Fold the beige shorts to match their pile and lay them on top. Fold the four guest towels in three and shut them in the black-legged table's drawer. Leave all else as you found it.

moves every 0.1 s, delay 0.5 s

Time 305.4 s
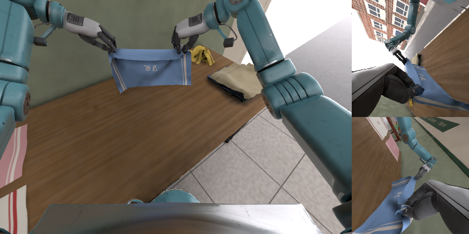C555 R504560371476588541403478490000t514536625i521549625m504552627e572557306 L435560372524588542403522511000t517455621i521440626m504446625e401552295 E500555

R499511484496501499500 L500511484496500502500
R500512483495500498500 L500513483495500502500
R500514483494500497500 L500514483494500502500
R499514483494500497500 L500514483494500503500
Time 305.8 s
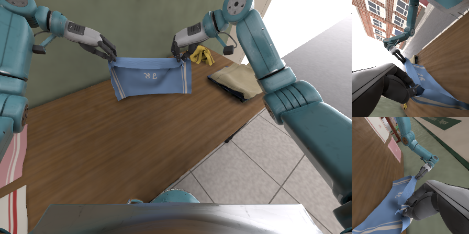C555 R504565365478591536402480492000t514536625i521549625m504552627e575561304 L435565365522590537403521509000t517455621i521440626m504446625e397557291 E500555

R499514483494500498500 L500514482494500503500
R499515482494500498500 L500515482494500503500
R500515482493500497500 L500515483494500503500
R500515483493500497500 L500515483494500503500
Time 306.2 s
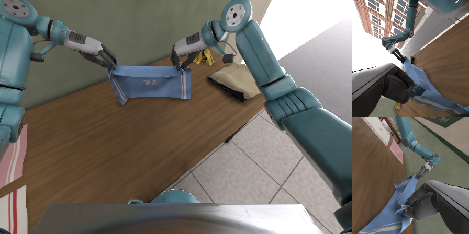C555 R504570357481593530402482494000t514536625i521549625m504552627e577565302 L435570358520593531402518507000t517455621i521440626m504446625e393561287 E500555

R499514483494501497500 L500514483493499503500
R499515482494501497500 L500514482493499503500
R499514483494500497500 L500514482494500503500
R499514483494500497500 L500515483494500503500
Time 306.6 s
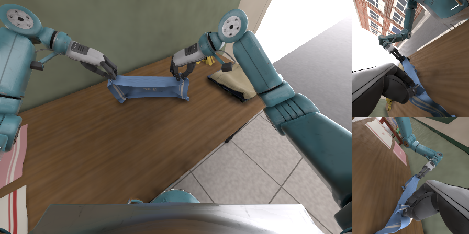C555 R503577349485596522401485496000t514536625i521549625m504552627e578569301 L435577350515596523401514505000t517455621i521440626m504446625e391564283 E500555

R500515483494500497500 L500515483494500502500
R500515483494500497500 L500514483494500502500
R499515483493500497500 L500514482494500503500
R499514482494501497500 L500515482494500503500
